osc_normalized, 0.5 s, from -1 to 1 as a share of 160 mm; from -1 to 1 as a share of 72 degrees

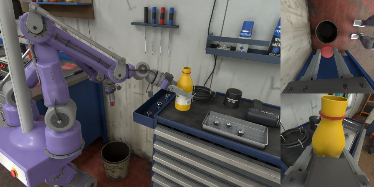R 336 -587 1074, 48 -77 -42, -85 -53 0, 69. L 484 16 745, 0 0 -100, -100 -10 0, 36. Camera -404 -792 1451, 75 47 -46, 53 -85 1

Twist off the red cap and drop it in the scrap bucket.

[-0.010, -0.054, -0.241, 0.001, -0.002, -0.018, -0.54, 0.005, 0.000, -0.738, 0.001, -0.002, 0.021, 0.98]
